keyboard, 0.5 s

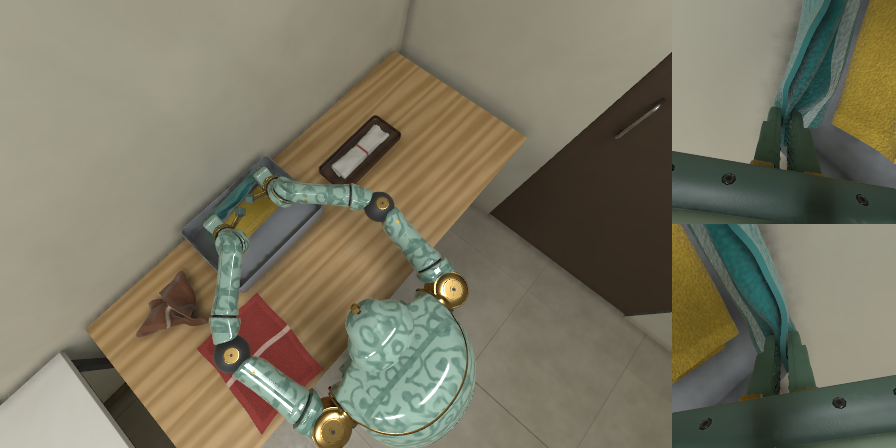R -300 1027 532, -60 59 54, -40 -81 43, 9. L -430 1023 375, -57 59 57, 45 80 -39, 8. Base. Camera 1180, -2 94 33, 100 2 0

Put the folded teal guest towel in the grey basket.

R> a2 f48 w3 k2 l3 x4 L> a2 f48 w2 k2 l2 x2
